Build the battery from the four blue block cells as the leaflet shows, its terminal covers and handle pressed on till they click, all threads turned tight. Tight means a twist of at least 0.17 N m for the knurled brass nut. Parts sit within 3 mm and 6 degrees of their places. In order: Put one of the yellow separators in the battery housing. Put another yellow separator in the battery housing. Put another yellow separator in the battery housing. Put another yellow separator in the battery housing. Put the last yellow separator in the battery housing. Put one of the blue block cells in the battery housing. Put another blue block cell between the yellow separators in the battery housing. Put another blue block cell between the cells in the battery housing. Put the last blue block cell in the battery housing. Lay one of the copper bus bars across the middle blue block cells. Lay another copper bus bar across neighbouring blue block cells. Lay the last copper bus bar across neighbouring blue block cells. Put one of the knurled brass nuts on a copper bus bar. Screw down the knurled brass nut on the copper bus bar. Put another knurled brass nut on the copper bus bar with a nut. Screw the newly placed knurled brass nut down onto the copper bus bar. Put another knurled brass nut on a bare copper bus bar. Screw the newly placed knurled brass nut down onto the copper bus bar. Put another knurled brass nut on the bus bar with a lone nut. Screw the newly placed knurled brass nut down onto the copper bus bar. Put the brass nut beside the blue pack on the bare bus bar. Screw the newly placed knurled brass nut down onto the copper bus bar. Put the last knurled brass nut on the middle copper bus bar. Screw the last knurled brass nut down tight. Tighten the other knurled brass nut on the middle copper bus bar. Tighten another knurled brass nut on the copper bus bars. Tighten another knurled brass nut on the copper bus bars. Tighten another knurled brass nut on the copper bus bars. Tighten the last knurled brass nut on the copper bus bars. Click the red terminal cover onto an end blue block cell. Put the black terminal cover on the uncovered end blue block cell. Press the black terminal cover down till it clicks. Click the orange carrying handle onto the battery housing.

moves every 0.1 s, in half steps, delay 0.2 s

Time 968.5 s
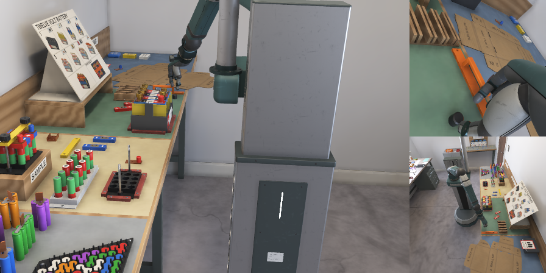C522 R475639738500600500451500587020t516522624i515571625m506543574e522525660

hold
hold
R500510500
R501524499
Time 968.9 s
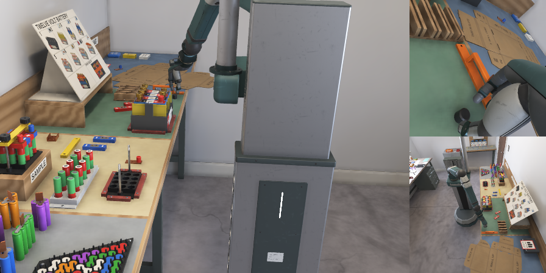C522 R475644737500600500451500587020t516522624i515571625m506543574e522527661

R501530499
R501526499
R500514500
hold
